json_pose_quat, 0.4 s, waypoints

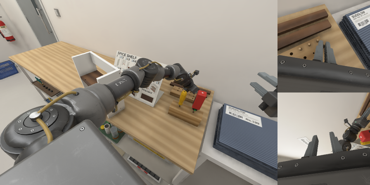R 644 -20 386, 73 68 -2, -1 -1 -100, 32. L 838 194 82, 63 -33 -70, -47 -88 0, 6. Base. Head 44 42. Camera 111 58 629, 54 51 -67, 69 -72 0
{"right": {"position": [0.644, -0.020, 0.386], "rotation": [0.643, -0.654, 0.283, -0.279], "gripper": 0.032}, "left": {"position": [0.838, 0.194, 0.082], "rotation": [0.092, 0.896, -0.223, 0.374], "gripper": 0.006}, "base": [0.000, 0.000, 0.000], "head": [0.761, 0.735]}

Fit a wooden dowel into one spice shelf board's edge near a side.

{"left": {"position": [0.819, 0.215, 0.221], "rotation": [0.103, 0.898, -0.200, 0.378], "gripper": 0.000}, "head": [0.759, 0.735]}
